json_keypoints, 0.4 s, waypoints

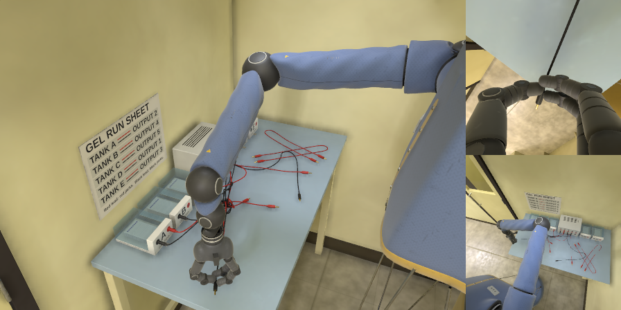R 568 246 79, -1 1 -100, -73 -68 0, 0, tips 0 -11 159, 15 2 158, -15 11 161. Base. Camera 136 843 1016, 43 -71 -55, -86 -51 -2
{"arm": {"points": [568.5, 245.1, 199.3, 575.1, 252.6, 79.3, 560.5, 239.0, 79.3], "thumb": [0.0, -10.9, 159.1], "index": [15.2, 1.5, 158.5], "middle": [-15.2, 10.9, 160.9]}, "base": [0.0, 0.0, 0.000]}

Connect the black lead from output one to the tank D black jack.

{"arm": {"points": [568.6, 257.0, 200.6, 575.2, 264.9, 80.7, 560.5, 251.3, 80.6], "thumb": [0.0, -4.4, 154.9], "index": [15.2, -1.5, 156.8], "middle": [-15.2, 3.8, 157.2]}, "base": [0.1, 0.1, 0.001]}
